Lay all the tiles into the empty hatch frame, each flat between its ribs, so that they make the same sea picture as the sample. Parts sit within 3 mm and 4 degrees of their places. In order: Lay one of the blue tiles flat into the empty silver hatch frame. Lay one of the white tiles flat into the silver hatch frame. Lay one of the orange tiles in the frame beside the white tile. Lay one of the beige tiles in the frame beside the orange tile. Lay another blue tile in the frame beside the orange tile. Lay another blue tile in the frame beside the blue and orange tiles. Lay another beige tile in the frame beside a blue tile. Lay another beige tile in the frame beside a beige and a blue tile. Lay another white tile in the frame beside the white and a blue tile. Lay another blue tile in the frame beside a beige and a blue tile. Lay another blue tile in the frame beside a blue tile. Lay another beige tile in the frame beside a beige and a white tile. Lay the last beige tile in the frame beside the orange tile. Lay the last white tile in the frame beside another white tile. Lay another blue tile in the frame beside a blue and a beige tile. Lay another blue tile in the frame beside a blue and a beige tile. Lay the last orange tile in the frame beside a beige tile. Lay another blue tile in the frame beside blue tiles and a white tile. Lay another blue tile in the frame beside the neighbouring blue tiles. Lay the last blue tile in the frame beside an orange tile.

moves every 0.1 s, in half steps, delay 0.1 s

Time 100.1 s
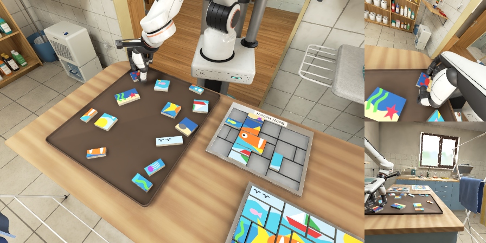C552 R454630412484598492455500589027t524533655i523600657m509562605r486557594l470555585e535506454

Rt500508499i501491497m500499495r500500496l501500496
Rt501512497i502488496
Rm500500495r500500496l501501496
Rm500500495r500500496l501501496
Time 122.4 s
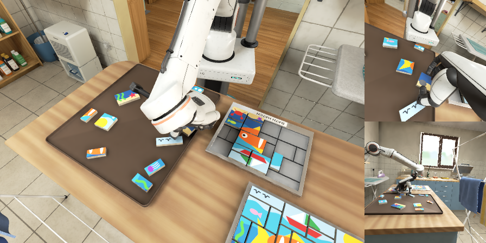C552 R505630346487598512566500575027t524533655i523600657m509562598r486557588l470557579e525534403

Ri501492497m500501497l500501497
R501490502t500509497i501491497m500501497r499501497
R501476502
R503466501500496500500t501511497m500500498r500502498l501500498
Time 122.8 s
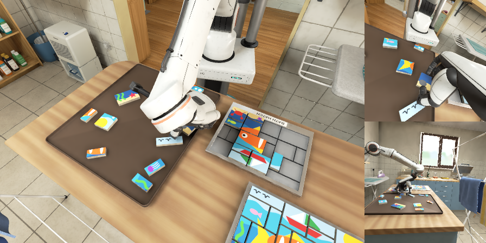C552 R505630346487598512566500575027t523533655i523600657m509563595r486558584l469558576e525534403

R505468502500490500500i502490496m500500498r500502498
R516474501500478500500
R526478503500466500500t501512496i502488496m500501498r500501498l500501499
R537482502501452502500
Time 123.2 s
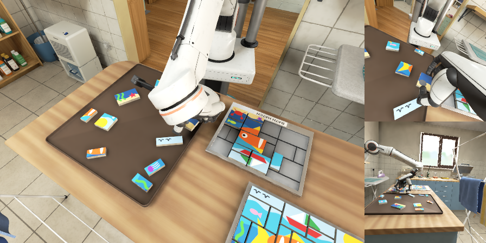C552 R507623346486599509556500583027t524533655i524600657m509563592r486560582l470558574e528531405

R544488502501442502500
R550494501501436502500t501513496m500500498r499501498l500500499
R550498501501434502500
R548500502503434501500
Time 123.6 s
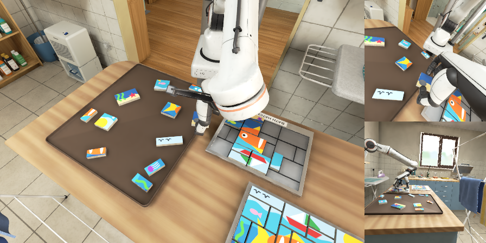C552 R517621345482598502514501599028t524533655i524600657m509564590r486561580l469559573e538527408

R550498501502432499500
R550498501500432500500
R548498502500434500500
R546498501500436500500
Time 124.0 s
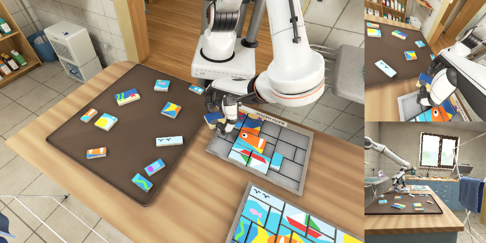C552 R527621345483598494468500595027t524533655i524600657m509564589r485561580l469559573e548521415

R546496501500436500500
R548496502500434500500
R548498502500434500500
R546498501500434500500
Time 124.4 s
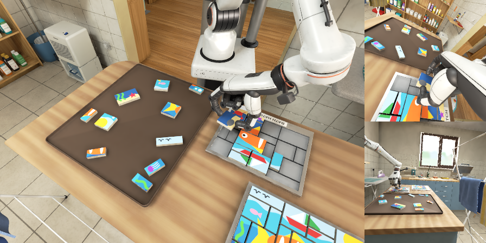C552 R539621344489598486421500561027t524533655i524600657m509564589r485561580l469559573e554515426

R546496501499434498500
R546496501499434498500
R543498501499436498500
R545498500499434498500
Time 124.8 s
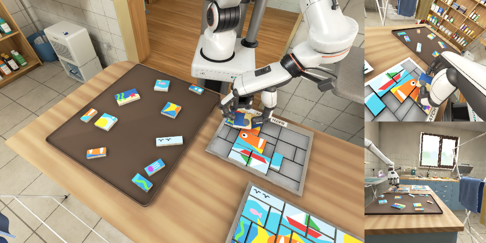C552 R550621343497598483401500514027t524533655i524600657m509564589r485561580l469559573e555509438

R545496500497434499500
R545496500497434499500
R545498500499436498500
R544498498499434498500
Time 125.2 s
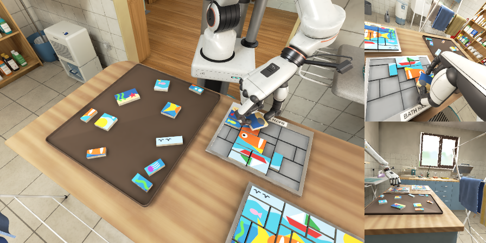C552 R560621343505598483405499469027t524533655i524600657m509564589r485561580l469559573e552506451

R546500497499434498500
R541502497499440498500
R532504497499450498500
R523506497498462496500
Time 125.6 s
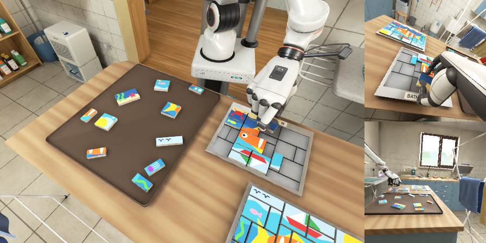C552 R572622342512599488435499424027t524533655i524600657m509564589r485561580l469559573e548505459

R515508499498476496500
R506508499499488498500
R500506500499496498500
R497506499
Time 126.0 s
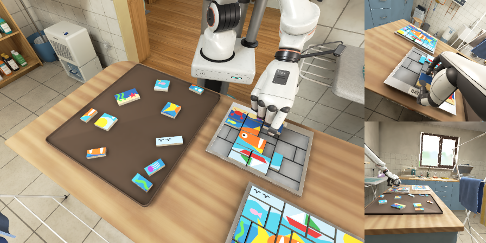C552 R575624342514598490449499414027t524533655i524600657m509564589r485561580l469559573e548505460

R496504500
R496502502
hold
hold
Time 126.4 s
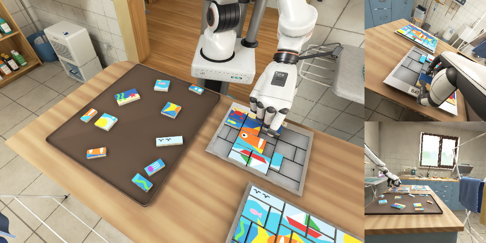C552 R575625342515598490448499414027t524533655i524600657m509564589r485561580l469559573e548505459

hold
hold
hold
R499498498
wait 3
R498502501
R499504503
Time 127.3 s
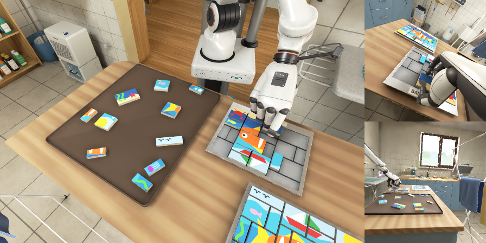C552 R575625342515598490448499414027t524533655i524600657m509564589r485561580l469559573e548505459

R499508503
R498510501499500498500
R498510501
R498506501
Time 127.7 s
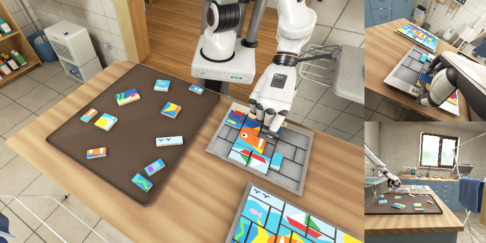C552 R575627342516598490448499414027t524533655i524600657m509564589r485561580l469559573e548505458

R499506503
hold
R498500501
hold
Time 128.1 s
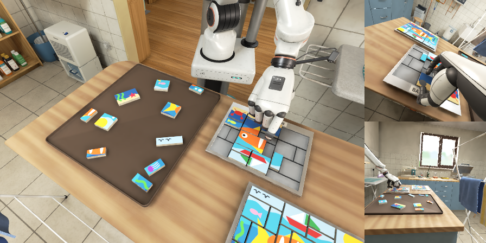C552 R575629342516598490448499414027t524533655i524600657m509564589r485561580l469559573e549505457

hold
hold
R500500500t501507498i501493498
Rt500501500i500499500
R498494501t500499501i500501500
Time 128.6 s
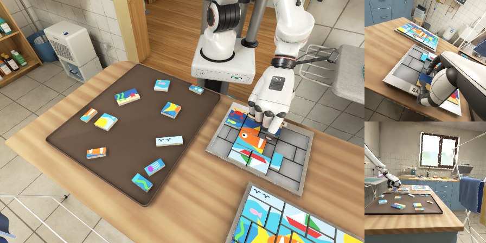C552 R575629342516598489448499414028t524533655i524600657m509564589r485561580l469559573e549505457

R498484501t498499502i500502500
R498482501t499499502
R499490503t500499501i499502502m500499507r500500504l500500503
Rm500497510r501497508l500499505
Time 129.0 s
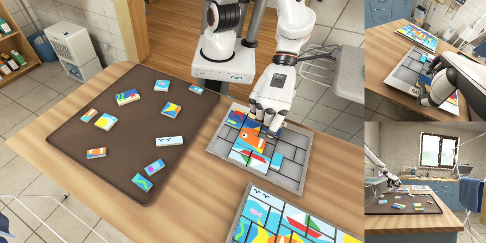C552 R575626342516598489448499414030t523531657i524602657m509564589r485561580l469559573e548505458

Rm500498511r500498505l502496506
R498498501m500500508r500496506l501498506
Rm500501506r500497505l500500504
Rl500501504
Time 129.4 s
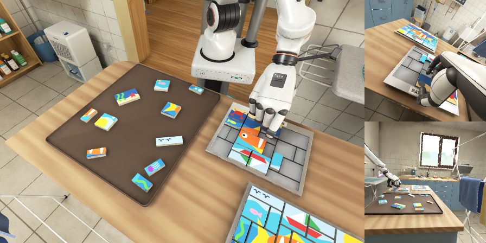C552 R575626342516598490448499414030t523531657i523603659m509561603r486557589l469556580e548505459

R495496503500502500500r500500503l501499503
R483490506500506500500r500501502
R465486511500516500500r500501502
R442484518500528500500
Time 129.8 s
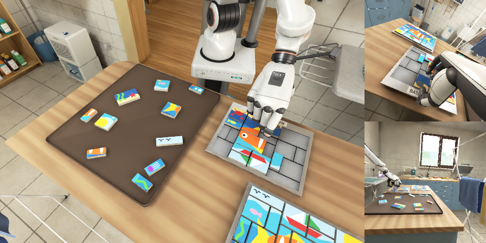C552 R573625343515598489445499416030t523531657i523603659m509562605r486556593l470555584e548505460

R419488526500538500500
R397490532501548502500
R389492534501554502500
R384496537501556502500
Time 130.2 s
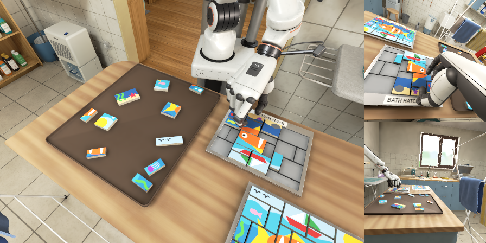C552 R557623347513598485425500433030t523531657i523603659m509562605r486557593l470555584e545504466

R382500537503556501500
R382498537503558501500
R384498537502558504500
R383500535502558504500
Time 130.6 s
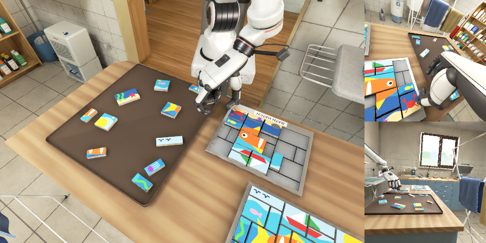C552 R528622356506598482403502476030t523531657i523603659m509562605r486557593l470555584e545504468

R383500535502558504500
R386500536502556504500
R385500534502556504500
R385500534502558504500
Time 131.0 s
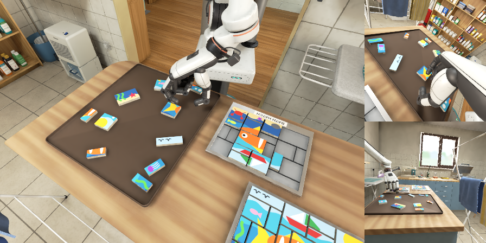C552 R505622363499598481401502513030t523531657i523603659m509562605r486557593l470555584e545504463

R383500535503558505500
R380500534503558505500
R384502532502556504500
R383504535502558504500
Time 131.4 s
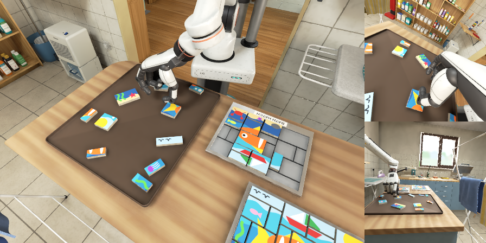C552 R476622372491598485418501558030t523531657i523603659m509562605r486557593l470555584e541506452

R391508533502554504500
R408512527502544504500
R428514521502534504500
R451514514501524502500
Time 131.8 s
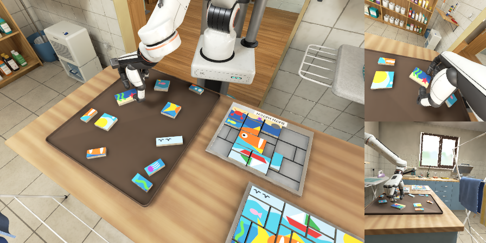C552 R454624379486598490445501584030t523531657i523603659m509562605r486557593l470555584e531510440

R474512506501514502500
R491508505
hold
R500500500
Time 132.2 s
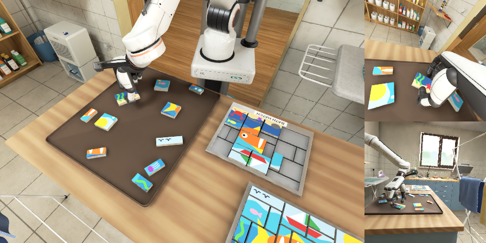C552 R449627380485598492453500588030t523531657i523603659m509562605r486557593l470555584e526512435

hold
hold
R501498502
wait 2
R503498501
R504498503
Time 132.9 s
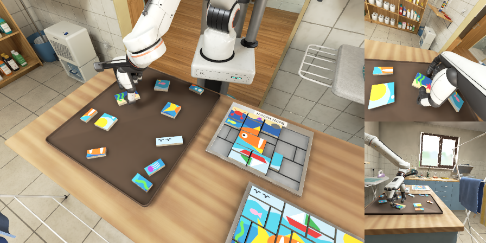C552 R448627380484598492453500588030t523531657i523603659m509562605r486557593l470555584e526513435

hold
hold
hold
R501504502
R499508503
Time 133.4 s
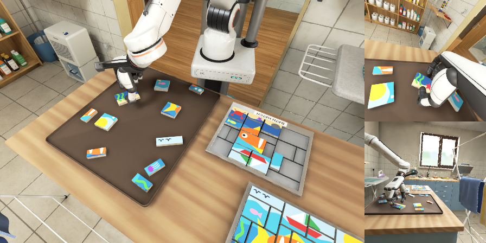C552 R449627380484598492453500588030t523531657i523603659m509562605r486557593l470555584e526512435

R499512503
R501512502
R501510502
R501506502
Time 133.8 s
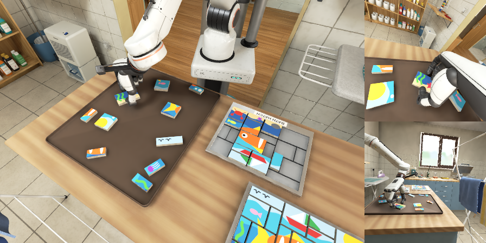C552 R449630380484598492453500588030t523531657i523603659m509562605r486557593l470555584e525513434

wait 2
Rt500502497i501497497
Rt500505497i501495497
hold
Rt499498501i500499500
Rt500504500i501494498m500500498r500501499l501500499
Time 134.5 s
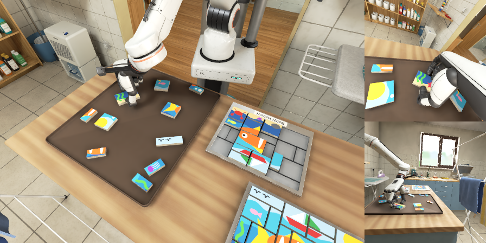C552 R449630380484598492453500588027t523533655i523600656m509562605r486557593l470555584e525513433

Rt501510498i502489496m500499495r500500496l501501496
Rt502516496i503485494r500500496
Rm500500495r500500496l501501496
Rt501516495m500500495r500500496l501501497
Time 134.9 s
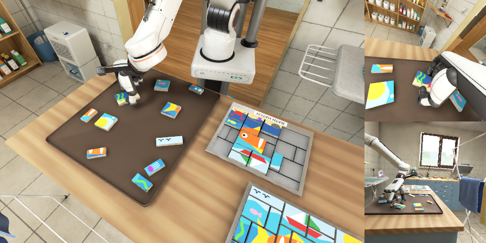C552 R449630380484598492453500588026t523532656i524599656m509561601r486557590l470556581e525513433

Rm500500496r500501496l501501497
Rm500500496r500501496l500501497
R501498502m500500496r500501496l500500497
R501484502m500500496r499501496l500501497
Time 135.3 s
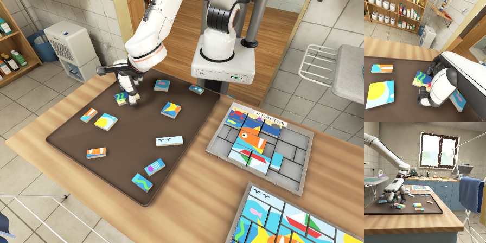C552 R449630380484598492453500588026t523533656i524600656m509561595r486558585l470558577e525513434

R503470501t502516495m500501497r499501497l500501497
R510466497498496501500
R524470494500490500500i502485495m500502498r500502498l500501498
R546474488500480500500
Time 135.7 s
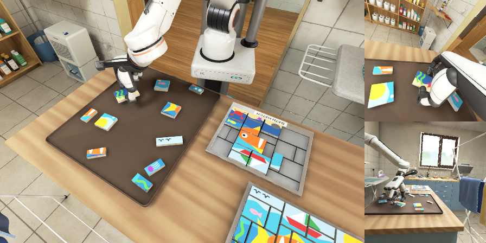C552 R449626380484598491452500588027t524533656i524599656m509562591r486558581l469559574e527512436

R566478480500472500500
R586486474500464500500r499502499
R599494470500458500500
R607496468500454500500
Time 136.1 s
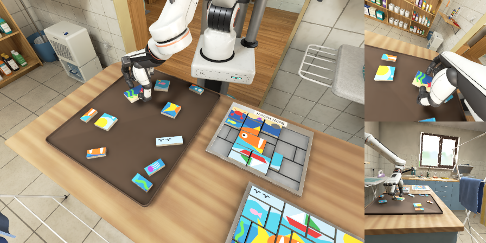C552 R464621375486598488435500576027t524533656i524599657m509564589r486560580l469560572e535508443

R607498468499454498500
R605498469499454498500
R604498467499454498500
R606500466500452496500
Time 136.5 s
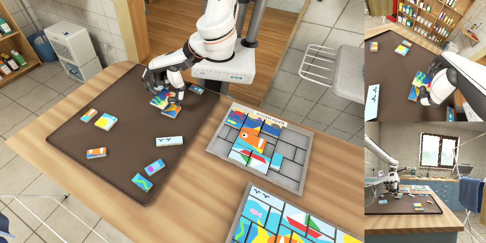C552 R487621368490598484413498548027t524533656i524599657m509564589r485561579l469560572e542505453

R608500465500452496500
R608498465498454496500
R607498464498452496500
R605500464500452496500
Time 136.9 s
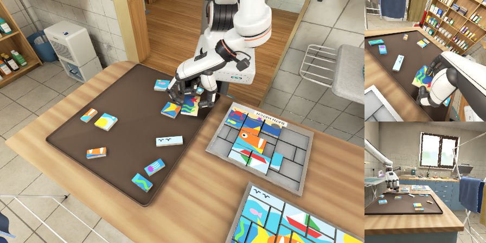C552 R509621360495598483402498519027t524533656i524599657m509564589r485561579l469560572e545505459

R605498464500452496500
R605498464500454496500
R605498464500454496500
R607498464498452496500
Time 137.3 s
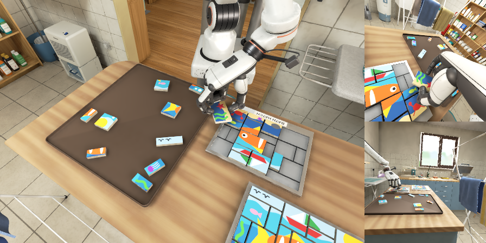C552 R536621351502598483402499479027t524533656i524599657m509564589r485561579l469560572e546505460

R607498464498452496500
R605498464498452496500
R606498462500452496500
R606500462501454497500
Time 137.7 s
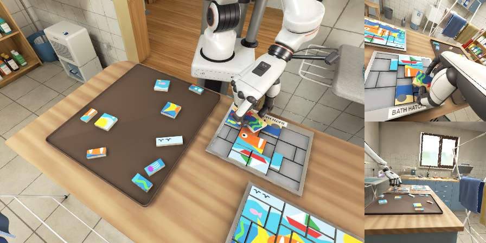C552 R560621343508598485416498446027t524533656i524599657m509564589r485561579l469560572e548505458

R604502463498454496500
R591504467498460496500
R574506474498466496500
R551506481498476496500
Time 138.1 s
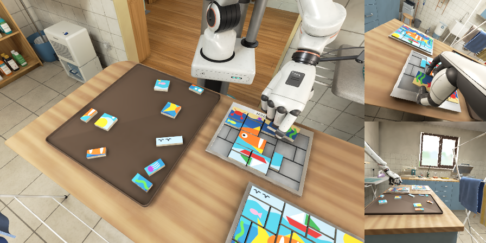C552 R580622337512599488436499423027t524533656i524599657m509564589r485561579l469560572e552506452

R529508490498486496500
R511506495
R501508497
R497506499
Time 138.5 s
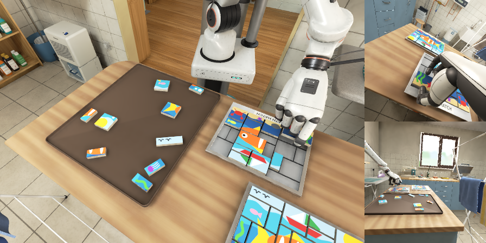C552 R591624333514598490448499414027t524533656i524599657m509564589r485561579l469560572e554507448

hold
hold
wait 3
R496498502
hold
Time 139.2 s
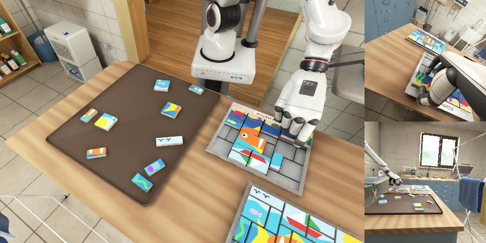C552 R591625333515598490448499414027t524533656i524599657m509564589r485561579l469560572e555507448

R496498502
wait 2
R498498501
R498502501500498500500
R498506501500496500500
